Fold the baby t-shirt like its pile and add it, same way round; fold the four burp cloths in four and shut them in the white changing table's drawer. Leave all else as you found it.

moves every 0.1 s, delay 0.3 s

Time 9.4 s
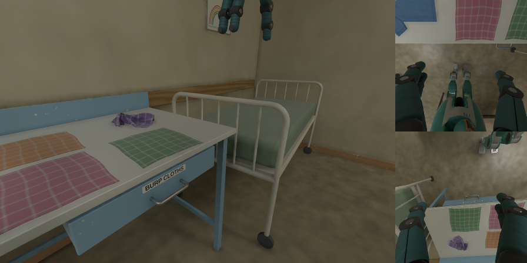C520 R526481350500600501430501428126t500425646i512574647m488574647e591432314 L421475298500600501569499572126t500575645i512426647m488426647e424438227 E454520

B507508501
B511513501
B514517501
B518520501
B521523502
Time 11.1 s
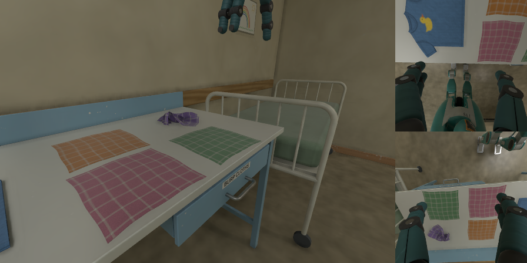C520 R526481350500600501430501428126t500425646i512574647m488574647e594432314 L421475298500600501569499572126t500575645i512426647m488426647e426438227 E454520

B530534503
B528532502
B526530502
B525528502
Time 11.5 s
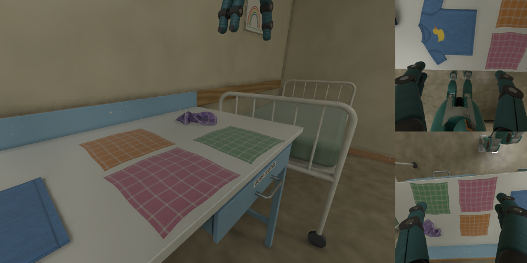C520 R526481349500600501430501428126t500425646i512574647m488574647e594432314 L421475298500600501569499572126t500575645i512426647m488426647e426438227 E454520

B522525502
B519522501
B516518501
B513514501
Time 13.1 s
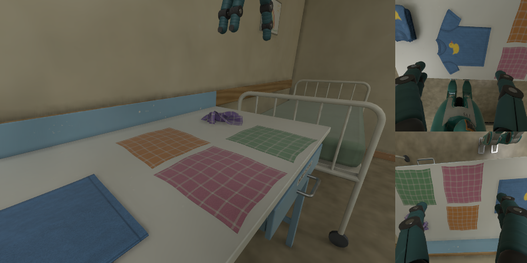C520 R526481349500600501430501428126t500425646i512574647m488574647e592432314 L421475299500600501569499572126t500575645i512426647m488426647e424438227 E454520

E619530
E636535
E640536
E631534
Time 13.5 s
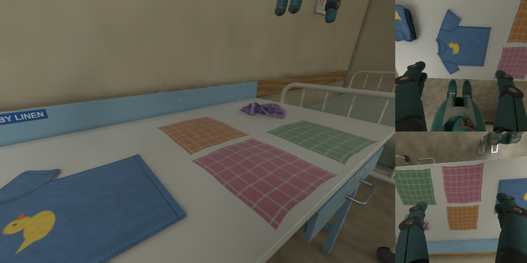C524 R557479339500600501414501449126t500425646i512574647m488574647e611430288 L442473317500600500586499551126t500575645i512426647m488426647e426437247 E469524

E608528
E576519
hold
hold
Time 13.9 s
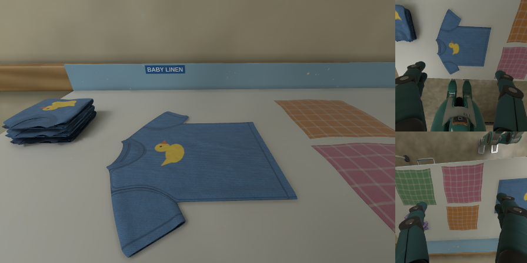C532 R610476289501600501400501505126t500425646i512574647m488574647e626427217 L502470335501600500600499495126t500575645i512426647m488426647e450433286 E503533

hold
hold
hold
hold
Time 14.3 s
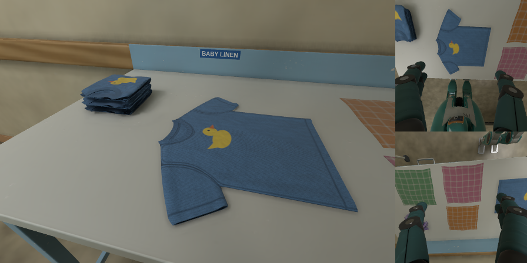C535 R620475267501600501403501525126t500425646i512574647m488574647e621426193 L523469333501600500597499476126t500575645i512426647m488426647e462432295 E514535

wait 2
R501500499
R503500498
R505500496501500500500
R507501495
R509502493501500501500e503505491
R511503492502500501500e503505489
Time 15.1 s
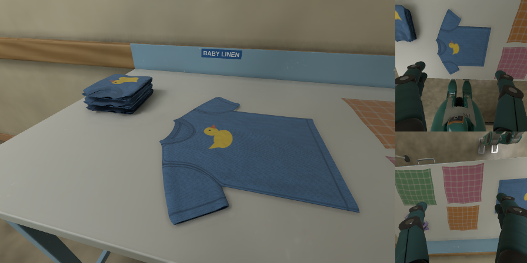C535 R620475266501600501403500525126t500425646i512574647m488574647e621426192 L523469333501600500597499475126t500575645i512426647m488426647e462432295 E514535

R511504492502500501500e504507488
R511506491502499501500e505510488
R512509491502498502500e506514488
R511511492502498502500e507516488
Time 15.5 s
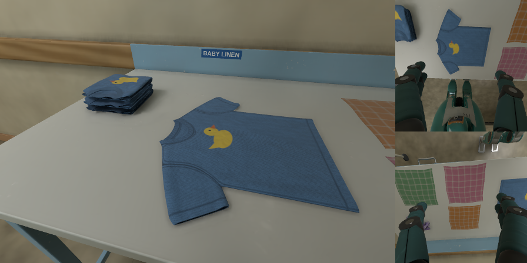C535 R625476263500600503403499525126t500425646i512574647m488574647e623429188 L523469333501600500597499475126t500575645i512426647m488426647e462432295 E514535

R509513493502497503500
R507515494503496504500
R504518496503495504500e510523493
R500521500502494504500e511527497
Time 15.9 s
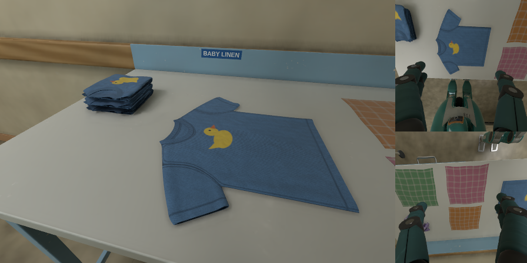C535 R629480259496600506403495522126t500425646i512574647m488574647e626434183 L523469333501600500597499475126t500575645i512426647m488426647e463432295 E514535

R496523505502492505500e510528502
R492525509503490505500e509528505
R487526511502488505500e508528509
R481525515502487505500e507529514 Le500501501
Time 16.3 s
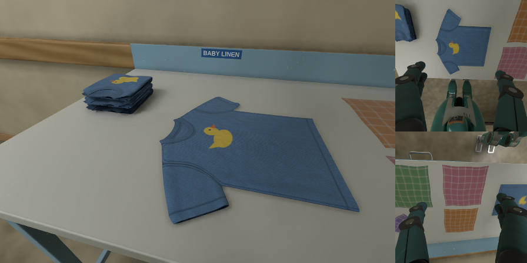C535 R630488259489599510402488514126t500425646i512574647m488574647e629444180 L523469333501600500597499475126t500575645i512426647m488426647e462432295 E514535

R476524519503485505500e505527519
R472521522503484504500e504526522
R467520524502482503500e502523530
R463519525502481503500e501520532
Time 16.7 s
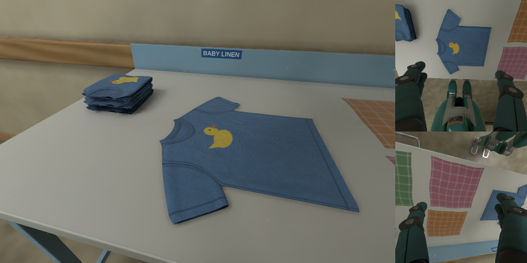C535 R623499264480597510402480495126t500425646i512574647m488574647e633457184 L523469333501600500597499475126t500575645i512426647m488426647e462433295 E514535

R461511526503480501500e498514533
R458513524502479500500e496514537
R457506524503479499500e494507538
R456507521503479498500e492504538
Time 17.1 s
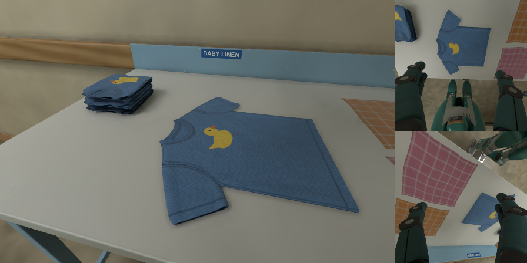C535 R608507275473596507408477467126t500425646i512574647m488574647e634466196 L523469333501600500597499475126t500575645i512426647m488426647e462432295 E514535

R457504519503479497500e490500537
R459500517503479496500e488496537
R460501514502479495500e487494536
R463500511502480494500e487492533
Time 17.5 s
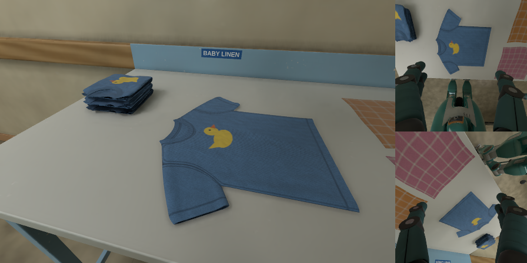C535 R589511285474597502423481439126t500425646i512574647m488574647e631471213 L523469333500600500597500475126t500575645i512426647m488426647e462432295 E514535

R467498509503482494500e486489529
R471499507503484494500e486488526
R474498506502485494500e486488524
R478498505502486494500e486489521
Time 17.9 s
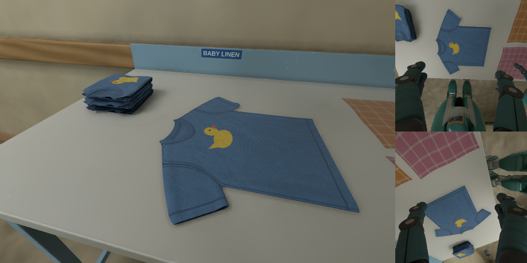C535 R573511291483598498445489417126t500425646i512574647m488574647e626468229 L523469333501600500597499475126t500575645i512426647m488426647e462432295 E514535

R481497504502488494500e487488517
R484498502501490495500e489489515
R487500501501492496500e491491512
R491499501501494497500e493493509
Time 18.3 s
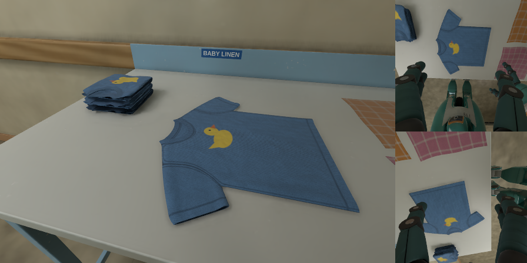C535 R562510293493600499464496407126t500425646i512574647m488574647e619463240 L523469333501600500597499475126t500575645i512426647m488426647e462432295 E514535

R494497502501495497500e494493506
R497500500
hold
R500500500500500500500
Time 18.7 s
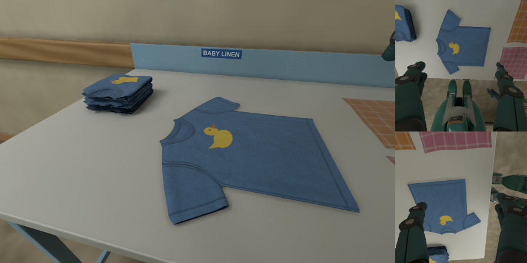C535 R557509294499600500475499403126t500425646i512574647m488574647e615458246 L523469333501600500597499475126t500575645i512426647m488426647e462432295 E514535

hold
hold
R500504500t500502500i500498500m500498500 L494510491500493500500t500497500i500503500m500503500
R500507500t500511500i500489500m500489500 L488521482500485500500t500489500i500511500m500511500
R499509500t500512500i500488500m500488500 L484526480500482500500t500488500i500512500m500512500
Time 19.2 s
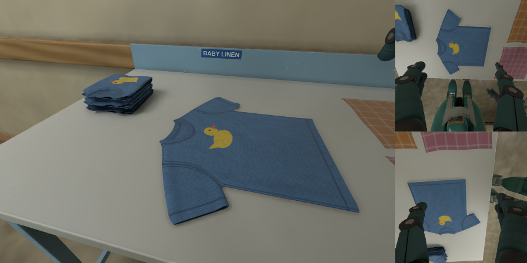C535 R556509294500600500476500403126t500425646i512574647m488574647e614458247 L523469333501600500597499475126t500575645i512426647m488426647e462432295 E514535

R499508500t500510499i500489499m500489499 L484524480500483500500t500490500i500511500m500511500
R500509499t500507499i500490499m500490499 L486524480499483500500t500493500i500511500m500511500
R500509499t500506500i500489500m500489500 L487524480499482500500t500494500i500511500m500511500
R500509500t500506500i500488500m500488500 L487524481500482500500t500494500i500511500m500511500
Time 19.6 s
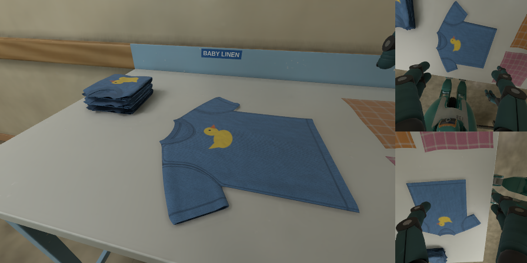C535 R556512294500600500476500403112t500434646i512564647m488564647e614459247 L519476327500600501600500493113t500565646i512436647m488436647e452435299 E514535

R499509500t500506500i500488500m500488500 L487523482500483500500t500494500i500511500m500511500
R499509500t500508500i500488500m500488500 L487523483499483500500t500493500i500511500m500511500
R500509500t500508500i500488500m500488500 L488523483499483500500t500492500i500511500m500511500
R500509500t500509500i500488500m500488500 L489523484500482500500t500491500i500512500m500512500
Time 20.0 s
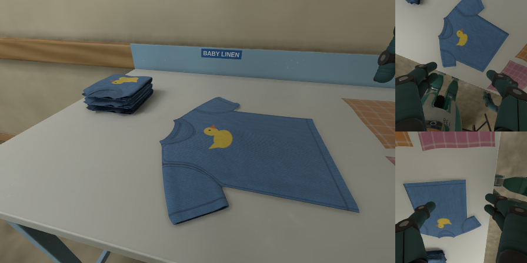C535 R556516294500600500476500403091t500443646i512551647m488551647e614461247 L513487318501600501598499519091t500557646i512449647m488449647e441438301 E514535

R500509499500499500500t500509500i500488500m500488500 L489522485500482500500t500491500i500512500m500512500
R500509499t500509500i500489500m500489500 L490521485499483500500t500491500i500511500m500511500
R500510500t500510500i500495500m500495500 L490522486499483500500t500491500i500506500m500506500
R500510500t500512500i500495500m500495500 L491522487500483500500t500489500i500504500m500504500
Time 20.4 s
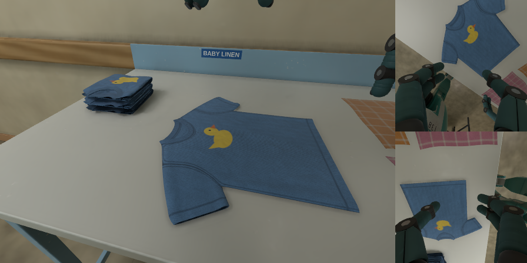C535 R556520294500600500476500403067t500452646i512536647m488536647e614463247 L508497311500600501590499544069t500548646i512462647m488462647e434441302 E514535

R500510500t500512500 L491521488500483500500m500501500
R500510500t500503499i500496499m500496499 L492520488500483500500t500492498i500508498m500508498
R500510500t500513496i500488497m500488497 L493520489500483500500t500496500i500500499m500501500e495503500
R500510499t500503500i500498500m500498500 L493521490499482500500t500493498i500504499m500504499
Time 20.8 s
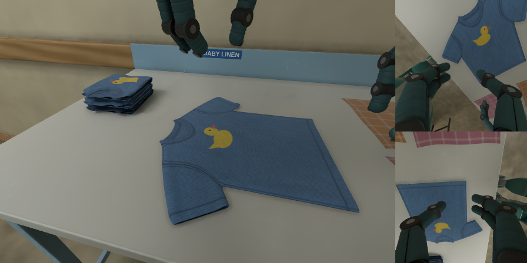C535 R556524294500600500477500403046t500465646i512527647m488527647e614466247 L504507304500600500576499565047t500536646i512472647m488472647e429444302 E514535

R500510499t500512498i500493499m500493499 L493520492499482500500t500498501i500497501m500497501
R499511500t500498502i500506502m500506502 L494520493500483500500m500497500
R500511500 L496519493500483500500
R500511499i500506501m500506501 L496520493500483500500t500501500
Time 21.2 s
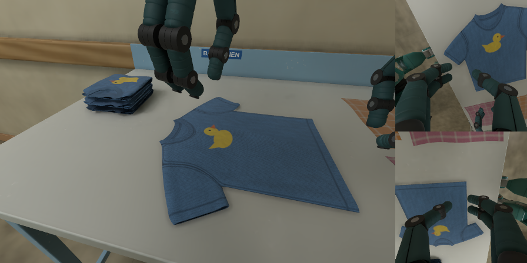C535 R556528294500600500477500403026t500476644i512519645m488519645e614468247 L500516299500600500556500583036t500528645i512475646m488476646e427446302 E514535

R500510500 L497520495500484500500
R500510500 L497519496500490500500
R500511500 L497518496
R500511500 L497518496
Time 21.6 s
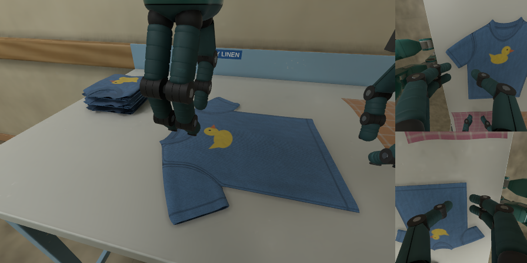C535 R556533293500600500477500403032t500475645i512524647m488524647e614471247 L498524296500600500532500595038t500528646i512474647m488473646e426450303 E514535

R500511500 L498518497
R500512499 L498517497
R500512499 L498517497
R500511500 L498517497
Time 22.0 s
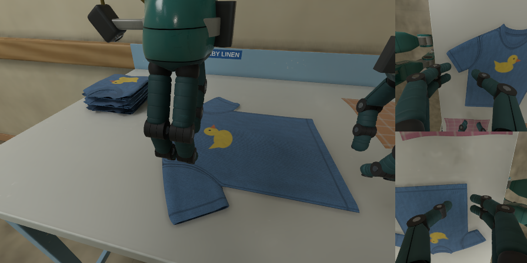C535 R556538293500600500477500403034t500474646i512525647m488525647e614473247 L497533295500600500524500597038t500528646i512474647m488473646e425455303 E514535

R500512500 L499517498
R500513500 L499517498e503507501
R500512500e499503500 L499516498
R500512500e499502500 L499515498
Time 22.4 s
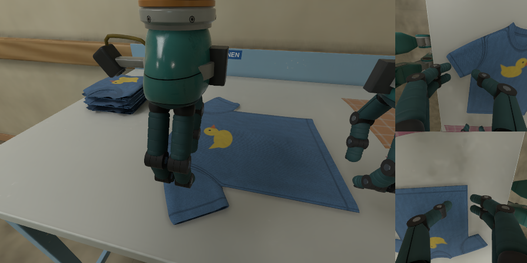C535 R556543293500600500477500403034t500474646i512525647m488525647e614476246 L496540293500600500524500597038t500528646i512474647m488473646e426459304 E514535

R500512500 L499515498
R500514499 L499516499
R500512500 L499514500
R500507500 L500509500
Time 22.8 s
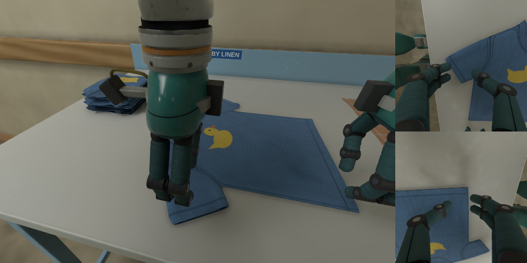C535 R556548293500600500476500403034t500474646i512525647m488525647e613478246 L496547293500600500524500597038t500528646i512474647m488473646e427463304 E514535

hold
hold
hold
R500503500 L499503501
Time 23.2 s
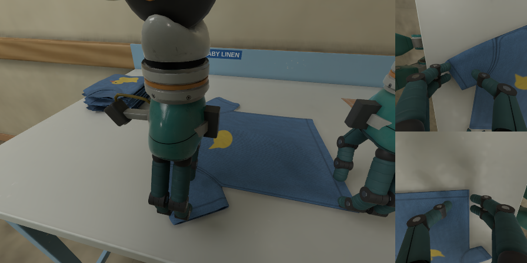C535 R556553293500600500477500403034t500474646i512525647m488525647e613481246 L495553292500600500524500597038t500528646i512474647m488473646e427467304 E514535

R500505501 L499505502
R499507501 L499506503
R499507501 L500507503
R499507501 L499507502
R499506501 L499506502
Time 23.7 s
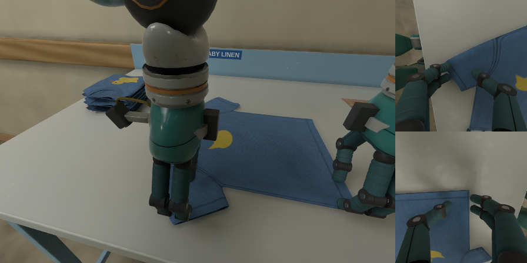C535 R556554293500600500476500403034t500474646i512525647m488525647e612481246 L495554293500600500524500597038t500528646i512474647m488473646e427467304 E514535

hold
L500501501
hold
hold
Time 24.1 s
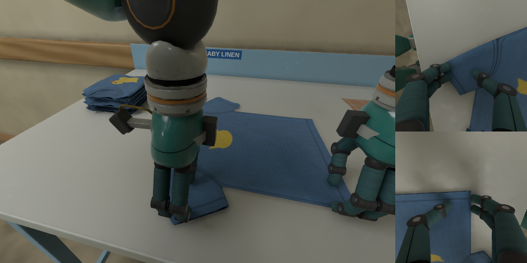C535 R555557294500600500476500403034t500474646i512525647m488525647e611483247 L495557294500600500524500597038t500528646i512474647m488473646e427469304 E514535

R500502500 L500501500
R500503500 L500503500
R500503500t500499500
R500503500500500500500
hold
